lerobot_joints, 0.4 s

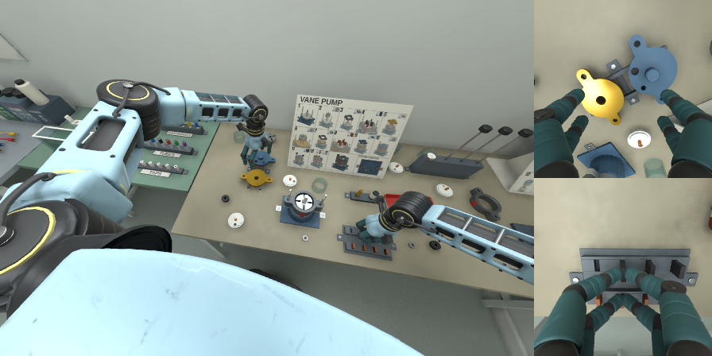R joints 75 56 -109 110 -110 64 -43, 401 -228 827, 0 0 -100, 22 -98 0, 0, tips 19 -7 130, 19 9 131, -19 5 130, -19 -5 130. L joints 86 38 -110 76 -87 67 20, 542 234 881, 0 0 -100, 95 -31 0, 88, tips 19 52 131, 19 -52 131, -19 -53 131, -19 53 131. Torso joints 755. Base. Head 21 57. Camera 120 25 1442, 51 20 -84, 37 -93 0
{"right_j1.pos": 75.4, "right_j2.pos": 55.7, "right_j3.pos": -109.2, "right_j4.pos": 109.5, "right_j5.pos": -110.2, "right_j6.pos": 63.8, "right_j7.pos": -42.7, "right_grip.pos": 0, "right_thumb_x.pos": 18.6, "right_thumb_y.pos": -7.4, "right_thumb_z.pos": 130.2, "right_index_x.pos": 18.6, "right_index_y.pos": 8.8, "right_index_z.pos": 130.6, "right_middle_x.pos": -18.6, "right_middle_y.pos": 5.0, "right_middle_z.pos": 129.9, "right_ring_x.pos": -18.6, "right_ring_y.pos": -5.3, "right_ring_z.pos": 129.9, "left_j1.pos": 86.4, "left_j2.pos": 38.3, "left_j3.pos": -110.4, "left_j4.pos": 76.3, "left_j5.pos": -87.3, "left_j6.pos": 67.3, "left_j7.pos": 20.1, "left_grip.pos": 79, "left_thumb_x.pos": 18.5, "left_thumb_y.pos": 51.7, "left_thumb_z.pos": 131.4, "left_index_x.pos": 18.6, "left_index_y.pos": -52.3, "left_index_z.pos": 130.9, "left_middle_x.pos": -18.6, "left_middle_y.pos": -52.5, "left_middle_z.pos": 131.0, "left_ring_x.pos": -18.6, "left_ring_y.pos": 52.7, "left_ring_z.pos": 131.0, "t1.pos": 755.1, "forward.pos": 0.0, "left.pos": 0.0, "turn_left.pos": 0.0, "pan.pos": 21.5, "tilt.pos": 56.8}

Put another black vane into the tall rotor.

{"right_j1.pos": 80.0, "right_j2.pos": 54.7, "right_j3.pos": -105.7, "right_j4.pos": 115.6, "right_j5.pos": -106.5, "right_j6.pos": 71.2, "right_j7.pos": -38.1, "right_grip.pos": 0, "right_thumb_x.pos": 18.6, "right_thumb_y.pos": 7.4, "right_thumb_z.pos": 123.0, "right_index_x.pos": 18.6, "right_index_y.pos": -14.4, "right_index_z.pos": 117.8, "right_middle_x.pos": -18.6, "right_middle_y.pos": -15.8, "right_middle_z.pos": 117.7, "right_ring_x.pos": -18.6, "right_ring_y.pos": 15.5, "right_ring_z.pos": 117.7, "left_j1.pos": 86.4, "left_j2.pos": 38.3, "left_j3.pos": -110.4, "left_j4.pos": 76.2, "left_j5.pos": -87.3, "left_j6.pos": 67.3, "left_j7.pos": 20.1, "left_grip.pos": 79, "left_thumb_x.pos": 18.6, "left_thumb_y.pos": 51.7, "left_thumb_z.pos": 131.5, "left_index_x.pos": 18.6, "left_index_y.pos": -51.7, "left_index_z.pos": 131.0, "left_middle_x.pos": -18.6, "left_middle_y.pos": -52.7, "left_middle_z.pos": 131.0, "left_ring_x.pos": -18.6, "left_ring_y.pos": 53.1, "left_ring_z.pos": 131.0, "t1.pos": 755.1, "forward.pos": 0.0, "left.pos": 0.0, "turn_left.pos": 0.0, "pan.pos": 21.5, "tilt.pos": 56.8}
